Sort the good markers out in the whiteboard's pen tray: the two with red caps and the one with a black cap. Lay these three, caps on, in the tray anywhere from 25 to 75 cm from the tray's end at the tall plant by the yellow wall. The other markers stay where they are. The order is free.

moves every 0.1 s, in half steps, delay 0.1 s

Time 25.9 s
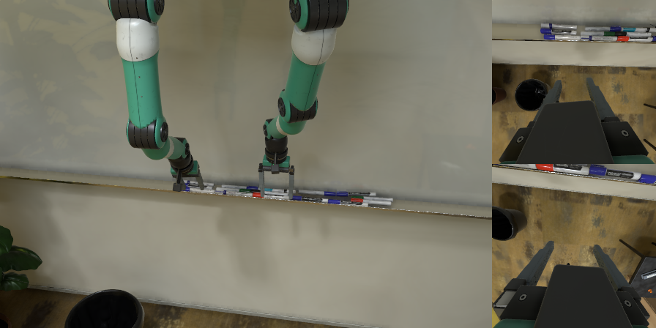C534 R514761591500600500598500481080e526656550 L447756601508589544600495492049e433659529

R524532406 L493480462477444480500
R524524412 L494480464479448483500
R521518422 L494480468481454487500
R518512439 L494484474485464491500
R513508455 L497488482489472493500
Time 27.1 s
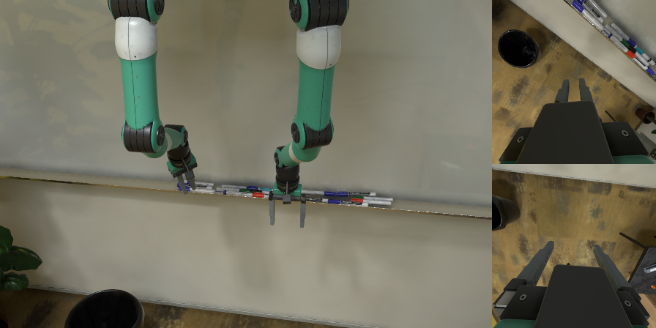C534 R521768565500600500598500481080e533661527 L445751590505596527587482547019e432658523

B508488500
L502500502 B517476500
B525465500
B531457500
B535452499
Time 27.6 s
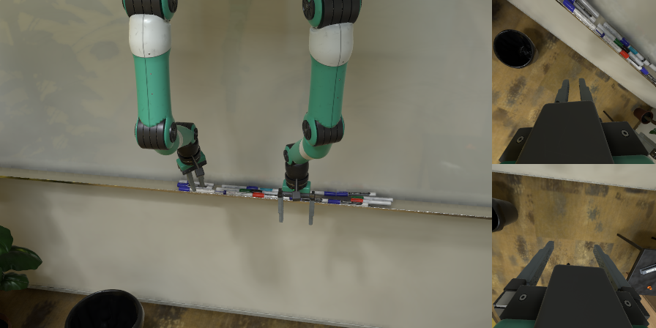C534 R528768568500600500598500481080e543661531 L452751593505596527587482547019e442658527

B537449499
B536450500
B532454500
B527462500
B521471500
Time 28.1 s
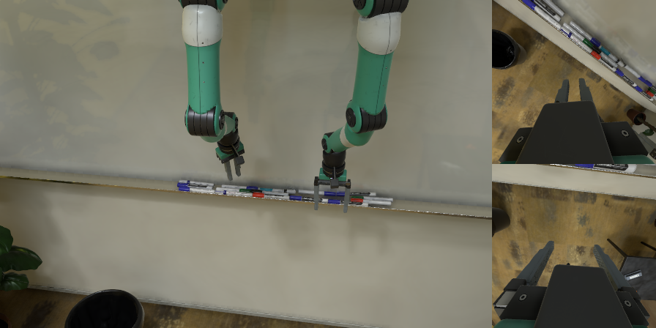C534 R557768582500600500598500481080e571661544 L481750607505596527587482547019e470658541

B513482500
hold
hold
hold
hold
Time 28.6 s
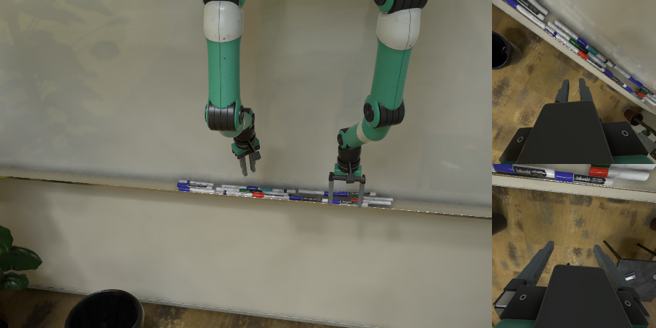C534 R569768587500600500598500481080e581661549 L493751612505596527587482546019e480658545

hold
hold
R500504500 L500504500
R500516500e500516500 L500516500e500516500
R500532500e500534498 L500532500e500534500
R500548500e500548500 L500548500e500548500
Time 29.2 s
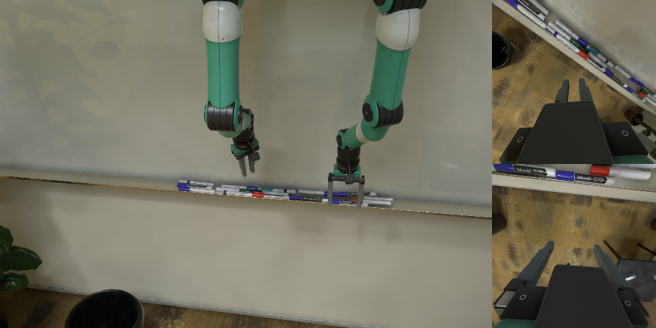C534 R569769587500600500598500481080e580661549 L492751612505596527587482546019e480659545

R500560500e497550510 L500558500e500552504
R500560502e497550512 L500560500e500552506
R500556500e497550508 L500556500e500550504
R500550498e500548502 L500550500e500548502
R500548500e500548500 L500546502e500548500
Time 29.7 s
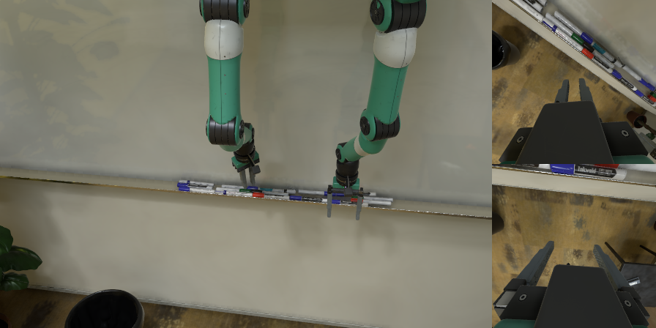C534 R569782587500600500598500481080e580672551 L492764612505596527587482546019e480670546

R500546500e500548498 L500546502e500548500
R500546500e500548498 L500546500e500548500
R500546500e500548498 L500546500e500548500
R500546500e500548498 L500546500e500548498
R500538500e503548490 L500540500e500546494
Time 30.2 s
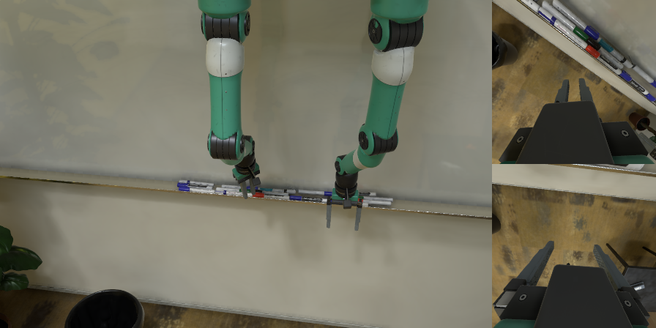C534 R569793587500600500598500481080e580684551 L492775612505596527587482546019e480681546

R500526500e505540484 L500526500e497538492
hold
hold
hold
hold
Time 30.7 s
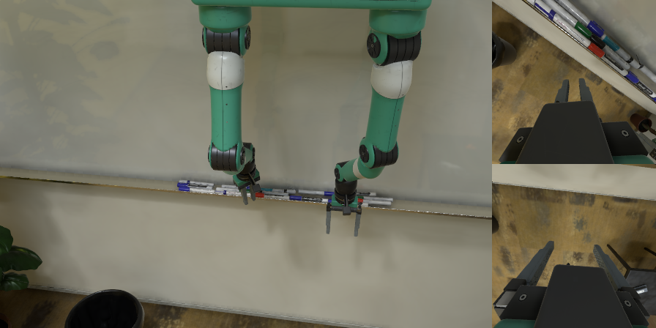C534 R569798587500600500598500481080e581691548 L492780612505596527587482546019e480688545

hold
L503502514500486496500
L506504528497470492500
L509504547497452486500
L512504559497442484500
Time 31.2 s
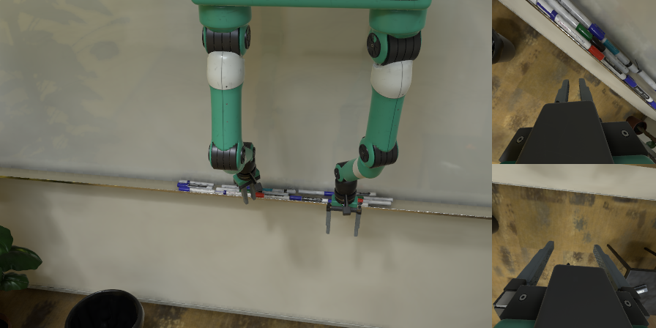C534 R569798587500600500598500481080e581691548 L493781614505596527582481553019e480689547

L512504565497434480500
L514504567497432480500
L512504565497432480500
L514504559497438484500
L511504545497452488500
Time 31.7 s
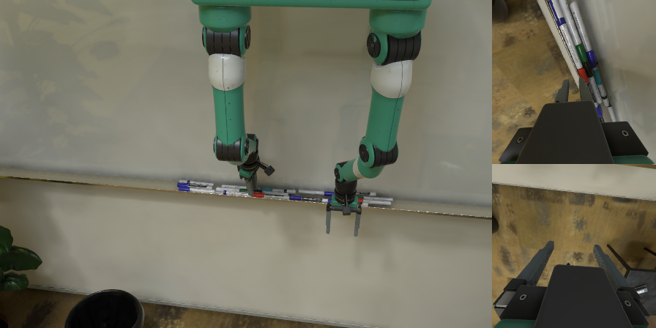C534 R569798587500600500598500481080e581691548 L495782627505596527547474584019e483691561

L510502529499468492500
L507502516500484494500
L506500506
L506500502
L504500498500500500500
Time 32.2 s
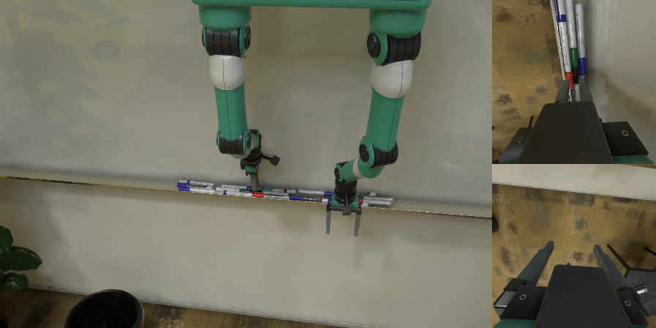C534 R569798587500600500598500481080e581691548 L498782636505596527518472594019e484691568

hold
hold
hold
L533506490494500500503
L563514480488500503500
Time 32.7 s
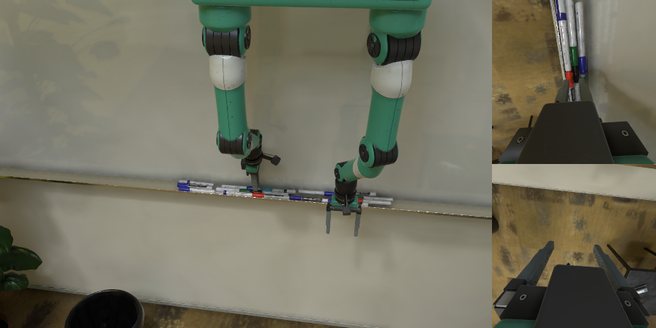C534 R569798587500600500598500481080e581691549 L498783635505596527518472594019e484691568

L575526475482500503500
L561532476480500503500
L535530484480500503500
L516522493486500501500
L504516500492500501500
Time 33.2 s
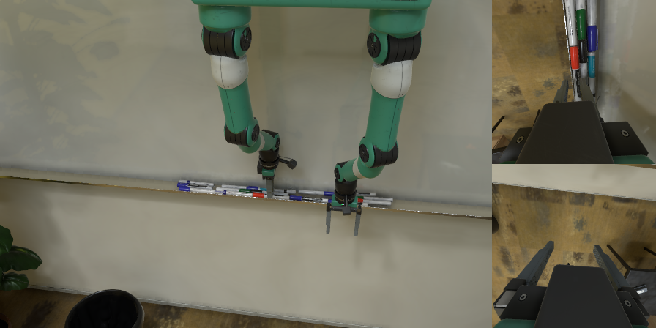C534 R569798587500600500598500481080e581691549 L511789631502599514518486597022e489690578

L500514500
L500512502498500500500
L500510502
hold
L498506496
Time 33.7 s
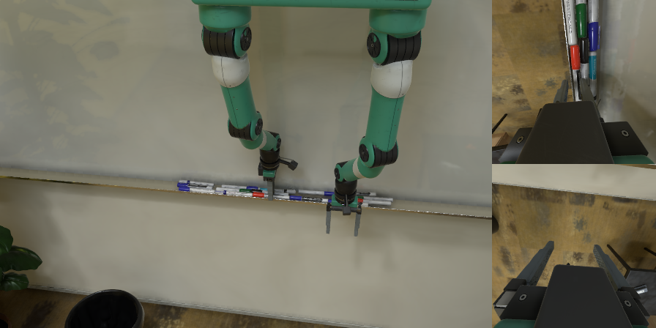C534 R569798587500600500598500481080e581691548 L512791631502599512518488598023e492688584

hold
hold
hold
L498506494
L498508494498500500534
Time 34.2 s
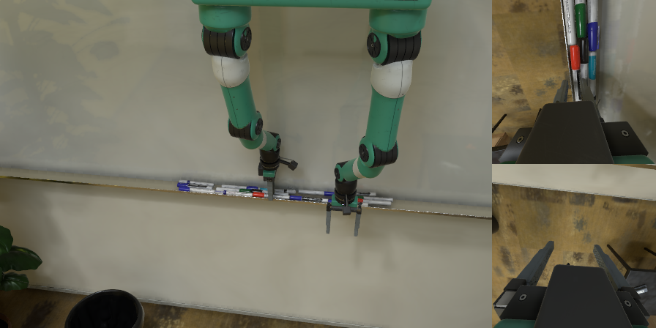C534 R569798587500600500598500481080e581691549 L512791632502599512518488598023e492688584

hold
hold
hold
hold
L500504502
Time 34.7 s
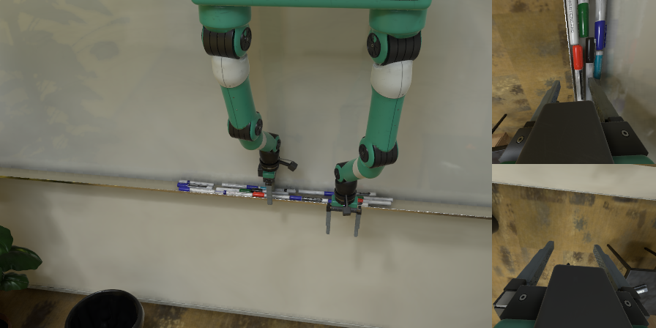C534 R569798587500600500598500481080e581691549 L511791631502599512518488598056e492688583

hold
L500500504
L501498508
L501494510
hold
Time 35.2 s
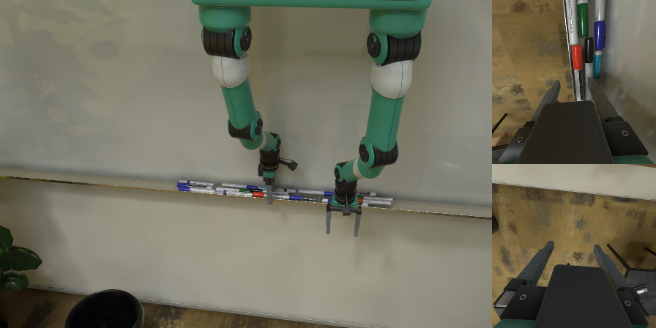C534 R569798587500600500598500481080e581691549 L512791631502599512518488598057e492688584

L500494502
hold
hold
L500500500500500500460
hold
hold
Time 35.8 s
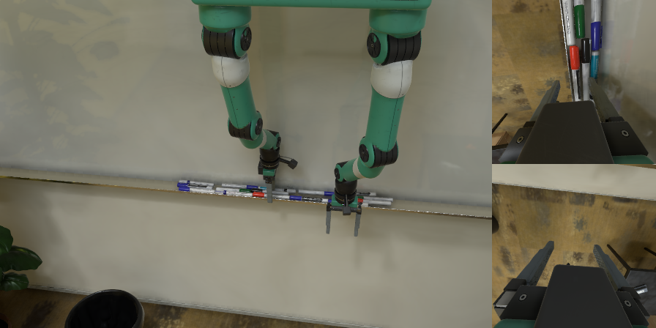C534 R569798587500600500598500481080e581691548 L512790632502599511518489598057e492688584

hold
hold
hold
L500502500
L500506500
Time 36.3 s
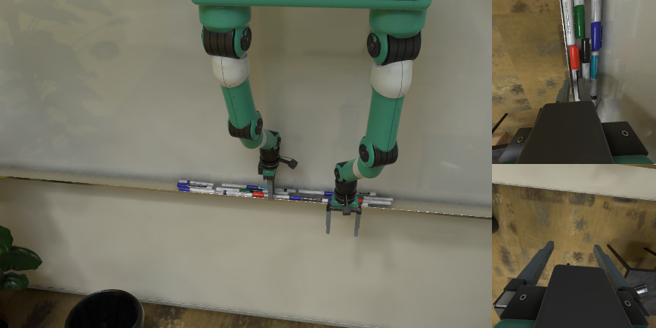C534 R569798587500600500598500481080e581691549 L512790632502599511518489598017e492688584

L500510502
L500512502
L500512498
L499512492
hold
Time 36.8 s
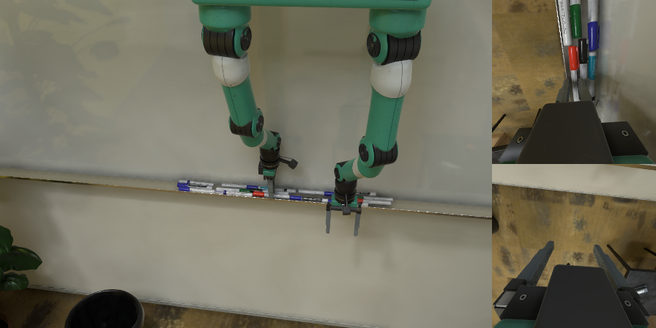C534 R569798587500600500598500481080e581691549 L512791633503599512518488598017e493687586

hold
hold
hold
hold
hold
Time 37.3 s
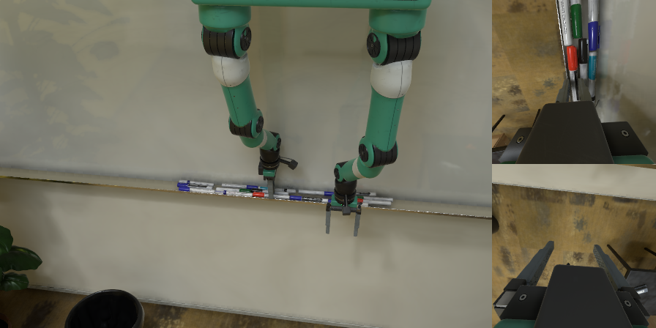C534 R568798587500600500598500481080e581691549 L512791633503599513518487597017e493687586

hold
hold
hold
L500506494
L500500498
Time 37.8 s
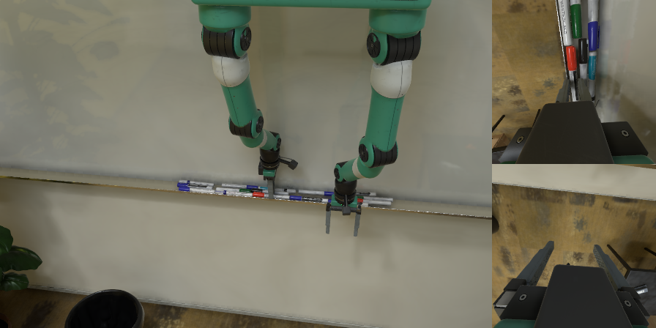C534 R568798587500600500598500481080e581691549 L512791633502599513518487597017e493687586

hold
L500502498
L500504494
hold
L500506494
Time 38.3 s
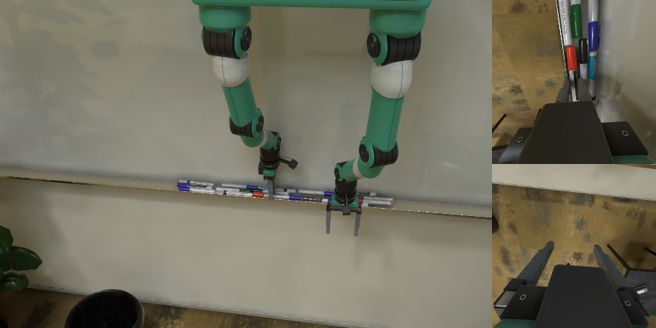C534 R569798587500600500598500481080e581691548 L512791633502599512518488598017e493687586

L500506496
L500506498
hold
hold
L500502500
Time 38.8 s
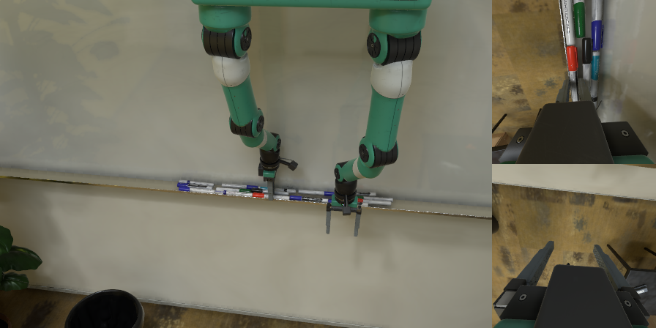C534 R569798587500600500598500481080e581691548 L512792632502599511518488598017e493687587

hold
hold
L500502500500500500483
hold
hold
hold
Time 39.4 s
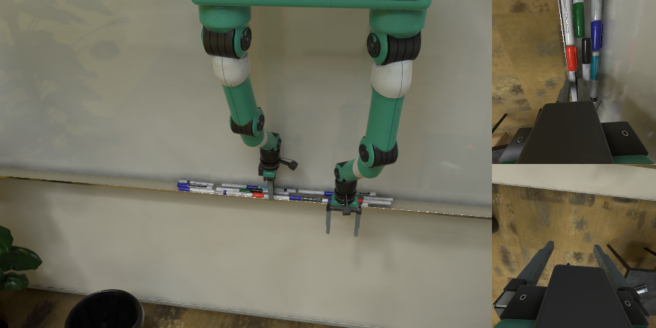C534 R569798587500600500598500481080e581691549 L512792632502599511518489598014e493687587

L500500498
L500494498
L500486498504500500500
L500476498510500499500
L498470504520500497500
L495466510530500494500
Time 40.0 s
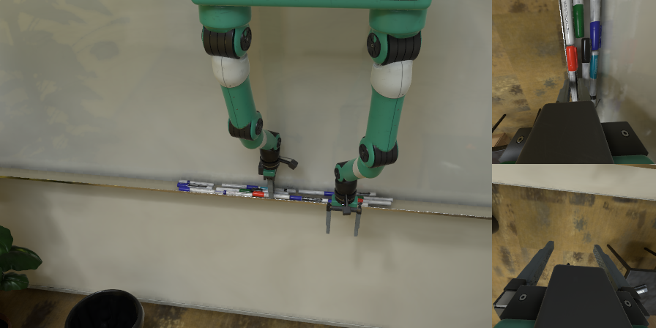C534 R569798587500600500598500481080e581691549 L512791632502599512518487598014e491688582

L483468519532500494500
L468474524528500494500
L454482531520500497500
L446488534516500497500
L456492527512500499500
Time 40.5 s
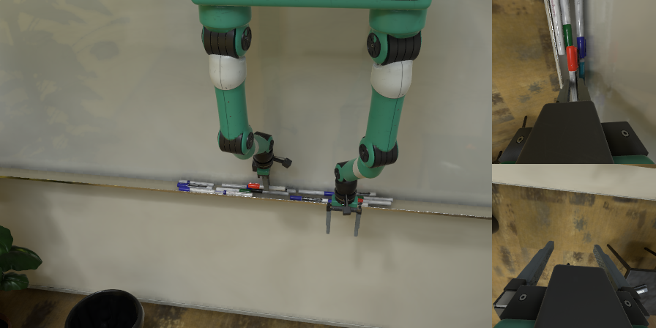C534 R569798587500600500598500481080e581691549 L507783636507594533517466592014e485691569

L475498514
hold
hold
hold
hold
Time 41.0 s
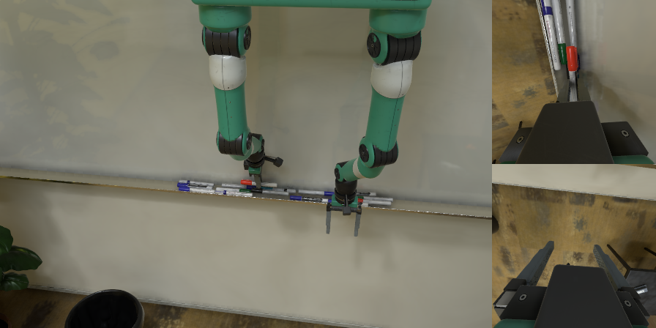C534 R569798587500600500598500481080e581691548 L501782640507592538517461591014e484691568

B500502500
B500508500
B500518500
B500528499
B500536499
B500544499
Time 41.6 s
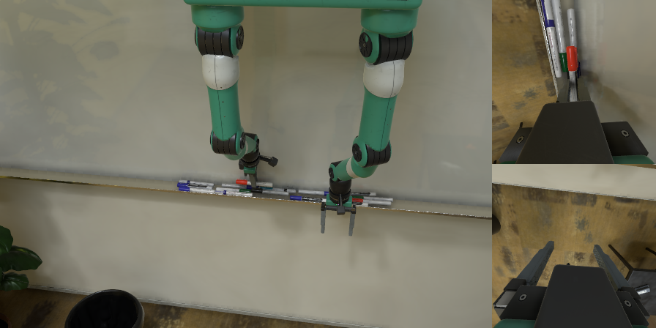C534 R564798588500600500598500481080e574691550 L497783641507592538517461591014e478691569

B500551499
B501558498
B501563498
B501567498
B500570499
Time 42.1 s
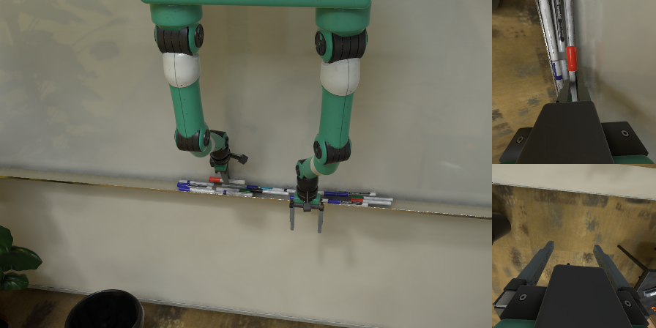C534 R536798593500600500598500481080e547691555 L468782647507592538518461590014e451691575

B500572499
B501572498
B501571498
B501569498
B500566499
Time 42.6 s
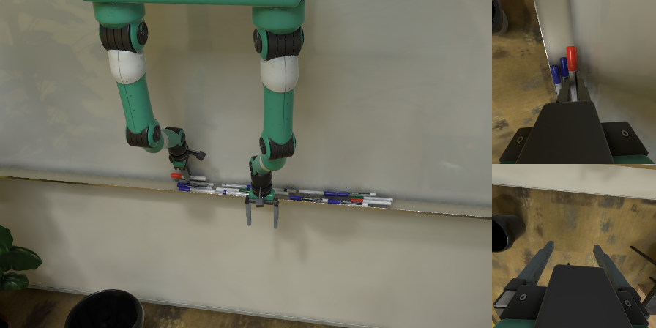C534 R499798601500600500598500480080e511691562 L432782655508592538518461590014e414691582

B500561499
B500555499
B501548498
B501541499
B500533499
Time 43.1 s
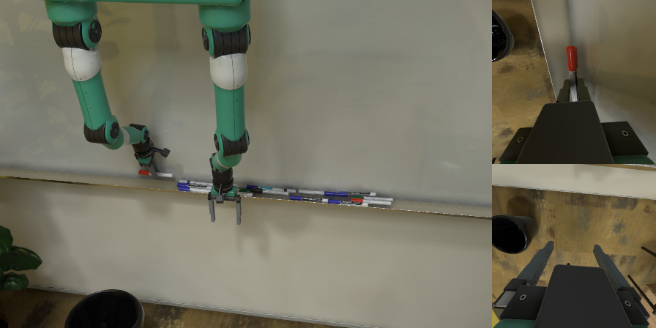C534 R469798607500600500598500480080e480691568 L402782661508592538519461590014e384691589

B500524499
B500515499
hold
hold
hold
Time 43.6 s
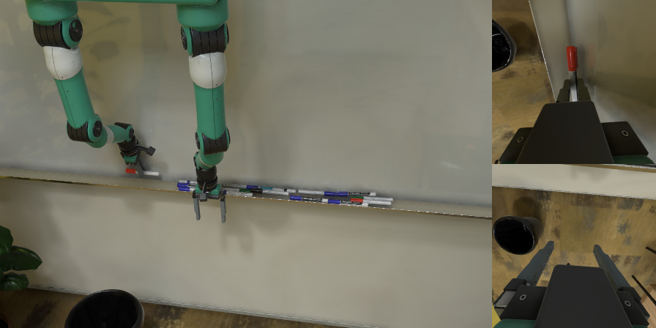C534 R458798609500600500598500479080e469691570 L391782663508592538519461590014e373691592

hold
hold
hold
L496500500
L472504506498500500500
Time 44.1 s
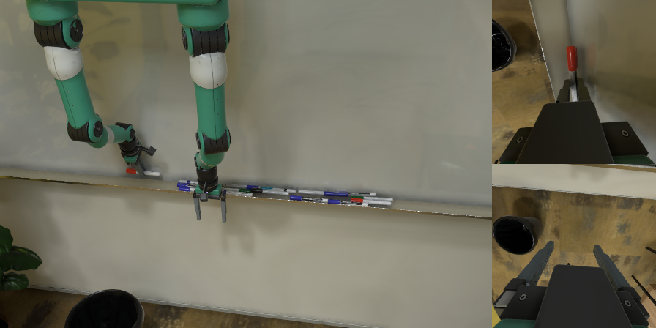C534 R458798609500600500598500479080e469691570 L392782663508592538519461590014e373691591

L445508512496500500500
L425516517494498502500
L421524517490498503500
L437530512488496505500
L454532509486496503500
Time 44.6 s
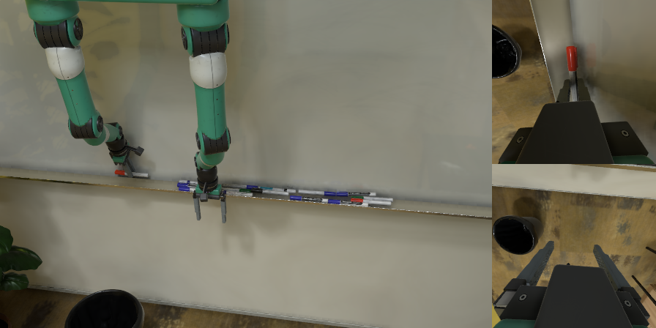C534 R458798609500600500598500479080e469691570 L378786666507594534518466592014e373691596

L476528504
L490524503
L498516500
L500512500
hold
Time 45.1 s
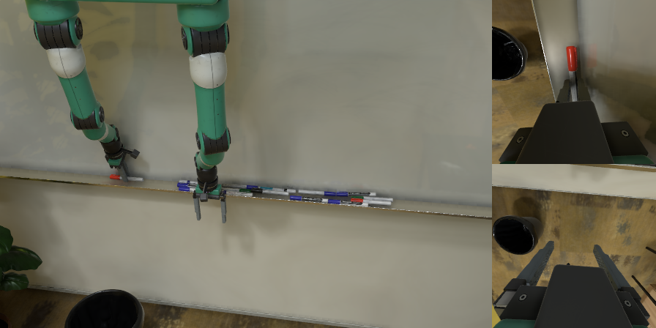C534 R458798609500600500598500479080e469691570 L374791667506596529517470594014e371689606

hold
hold
L500500498500500500510
L500498498500500500505
L500496498
L500494500
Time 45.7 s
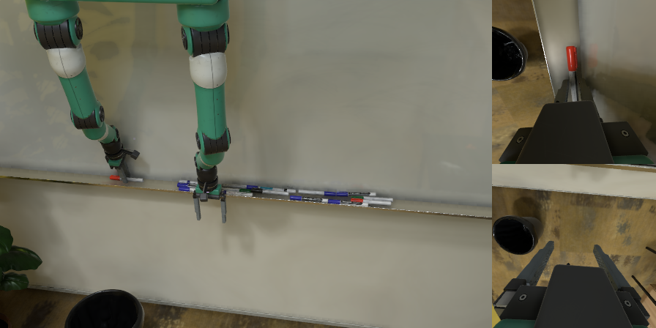C534 R458798609500600500598500479080e469691570 L374792667506596529517471594024e371689607

L500490498
L500486494
L500474494
L502466494
L517464491504500500500
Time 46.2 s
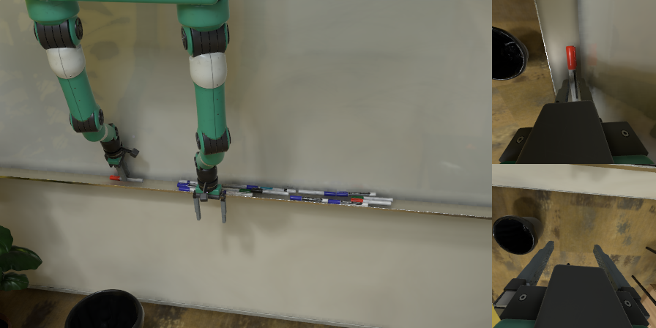C534 R458798609500600500598500479080e469691570 L374790666506596529517470594019e372690602

L537470486510500499500
L551478481512500497500
L551486483512500497500
L533492490510502497500
hold
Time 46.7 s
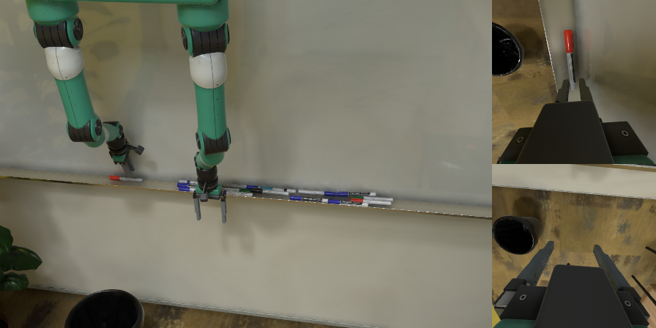C534 R458798609500600500598500479080e469691570 L381783663506594535517465592019e372691591

L504500498
hold
hold
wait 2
B500498500
B500492500
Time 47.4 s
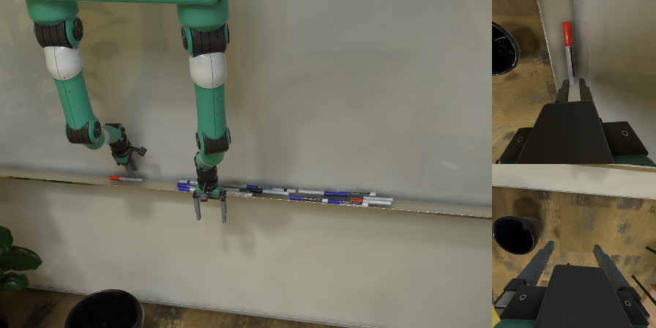C534 R458798609500600500598500479080e469691570 L383782662507593537518462591019e372691589

B500482500
L504500500 B500473501
B500464501
B500456501
B500449501
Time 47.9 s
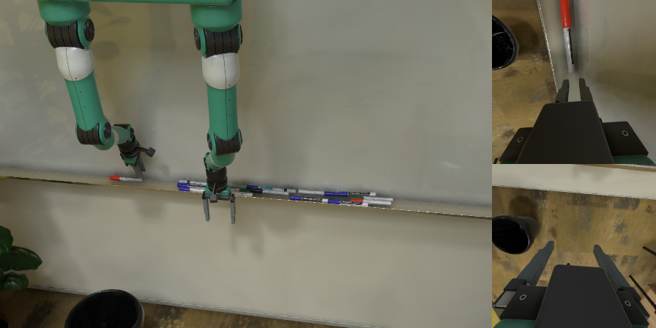C534 R466798607500600500598500480080e479691568 L391782660507593537517462591019e382691587

B500443501
B500437501
B500433501
B500430502
B500428502
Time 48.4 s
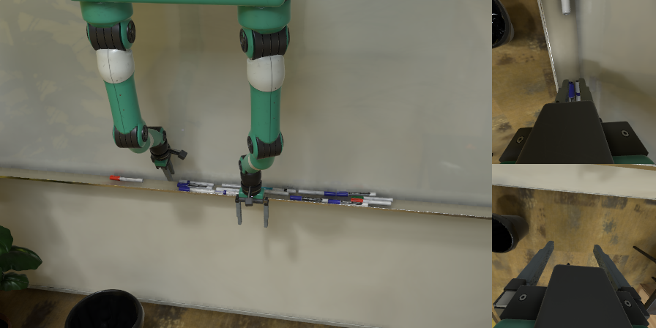C534 R498798601500600500598500480080e509691562 L423782654507593537517462591019e412691581

B500427502
B500428501
B500430501
B500434501
B500438502
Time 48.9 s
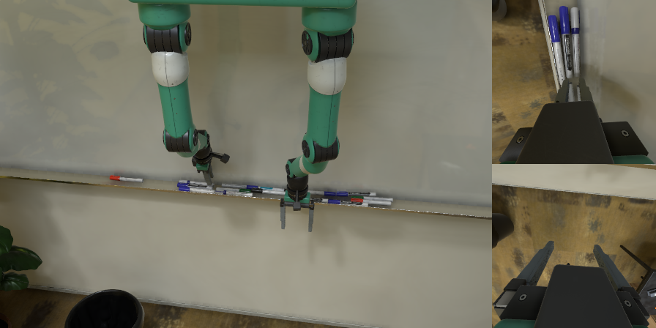C534 R535798594500600500598500480080e546691555 L460782646507593537517462591019e449691573

B500443501
B500449501
B501457501
B501465501
B500474500
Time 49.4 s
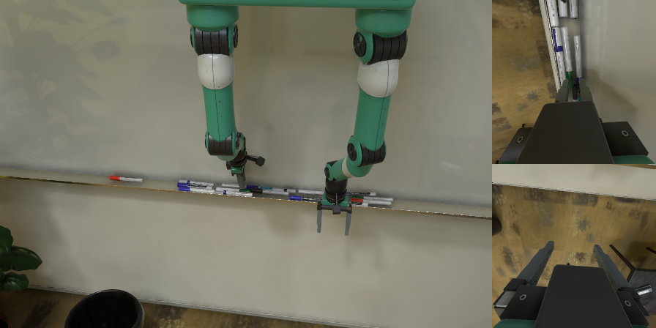C534 R561798588500600500598500481080e575691550 L486782641507593537516462591019e478691567

B499482500
hold
hold
hold
hold
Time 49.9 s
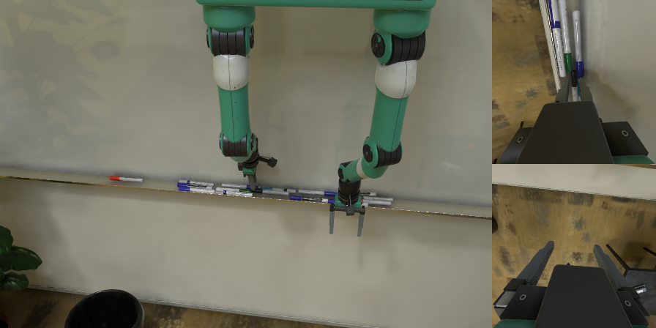C534 R571798587500600500598500481080e583691548 L495782639507593537516462591019e485691565

L502500500
hold
hold
hold
L536508498500502500500
L570518497
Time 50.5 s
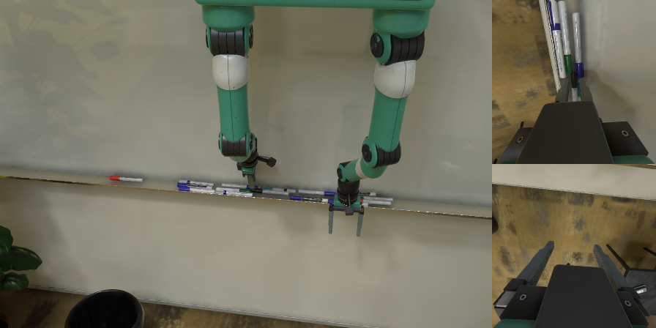C534 R571798587500600500598500481080e582691548 L495782639507593537516462591019e485691566

L586532496502506500500
L570540499504506500500
L542540501502506498500
L518530505
L504520506
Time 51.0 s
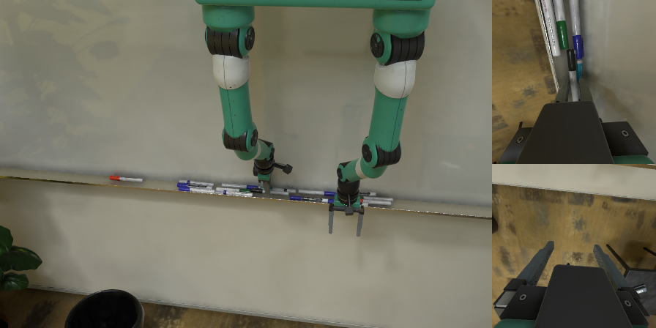C534 R571798587500600500598500481080e583691548 L509788638507592539519461590019e489690573

L500516506
hold
hold
hold
L500502502500500500481
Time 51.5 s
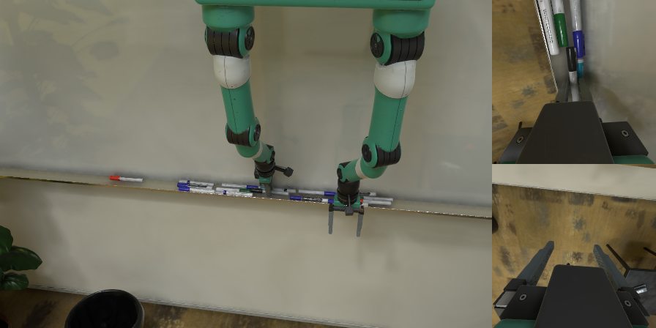C534 R571798587500600500598500481080e583691548 L510792639509592538520461590019e490690578

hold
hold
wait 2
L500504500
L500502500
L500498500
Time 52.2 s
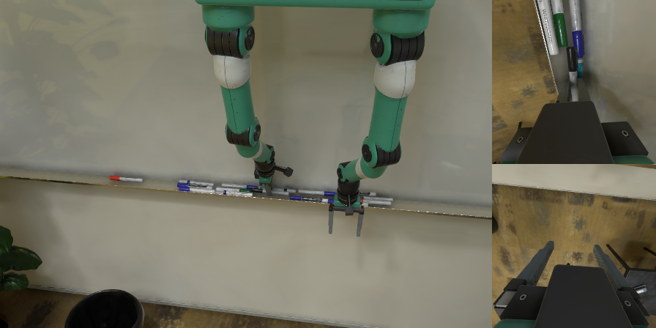C534 R571798587500600500598500481080e583691548 L510792640509592539519460590014e490690578

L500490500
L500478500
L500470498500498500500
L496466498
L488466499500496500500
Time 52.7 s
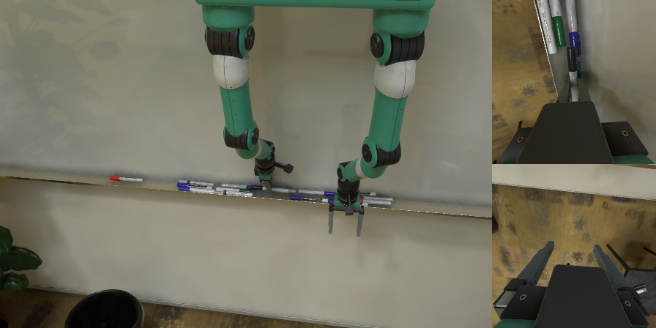C534 R571798587500600500598500481080e583691548 L510788639508592538519461590014e489690574

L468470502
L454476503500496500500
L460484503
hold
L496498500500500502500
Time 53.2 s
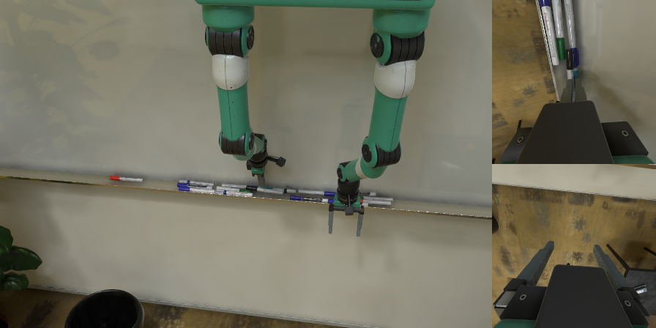C534 R571798587500600500598500481080e583691548 L504782640508592538517461591004e486691568

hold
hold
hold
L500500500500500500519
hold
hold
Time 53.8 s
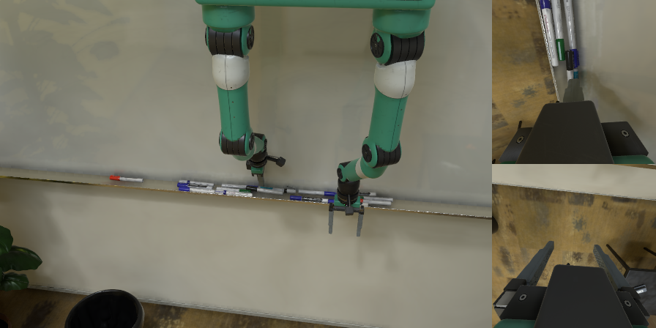C534 R571798587500600500598500481080e583691548 L503782640507592538517461590000e486691567

hold
hold
hold
L502504500
L508512499500502504500
L512522499501504508500
